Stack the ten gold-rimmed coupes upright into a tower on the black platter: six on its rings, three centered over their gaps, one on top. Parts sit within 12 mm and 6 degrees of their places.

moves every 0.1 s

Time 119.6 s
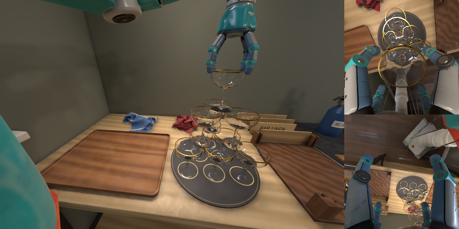C525 R575486247500600500426500567126t500427623i572500623m500572623r428500623e623449194 L544505336500600500592500538105t500559623i558500623m500441623r441500623e473465341 E542525

L490473493e492480500
L481470486e484473501
L471475478e474473502
L464484473e469481503
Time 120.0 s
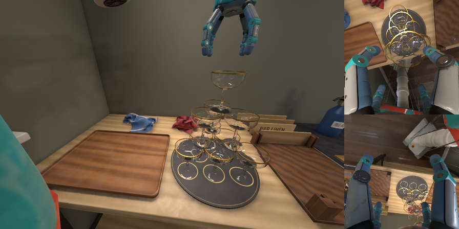C524 R575487247500600500426500567126t500427623i572500623m500572623r428500623e623449194 L537495331500600500592500538105t500559623i559500623m500441623r441500623e466455341 E542525

L461491471e469489503
L462495472
L467497476
L475498481
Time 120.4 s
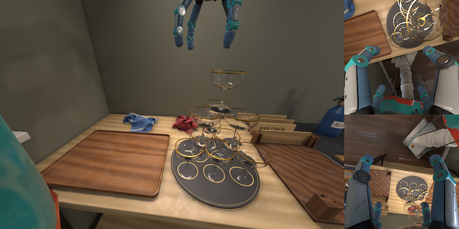C524 R575486247500600500426500567126t500427623i572500623m500572623r428500623e623449194 L522493320501600500592499538105t500559623i559500623m500441623r441500623e453452342 E542525

L486499489
hold
hold
hold
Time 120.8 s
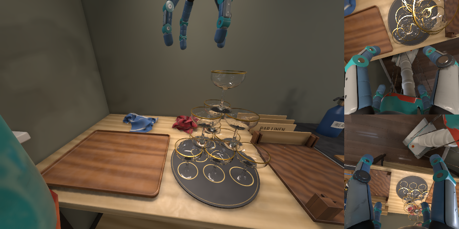C525 R575486247500600500426500567126t500427623i572500623m500572623r428500623e623449194 L518493317500600500592500538105t500559623i559500623m500441623r441500623e451451342 E542525

hold
hold
hold
hold
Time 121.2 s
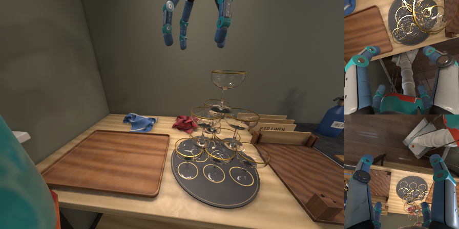C524 R575486247500600500426500567126t500427623i572500623m500572623r428500623e623449194 L518493317500600500592500538105t500559623i559500623m500441623r441500623e451451342 E542525

hold
hold
hold
hold
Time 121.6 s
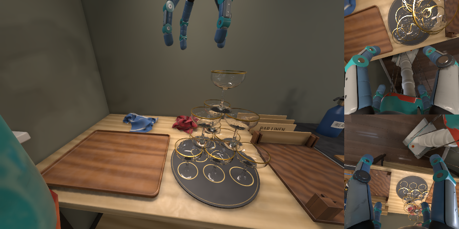C524 R575486247500600500426500567126t500427623i572500623m500572623r428500623e623449194 L518493317500600500592500538105t500559623i559500623m500441623r441500623e451451342 E542525

done
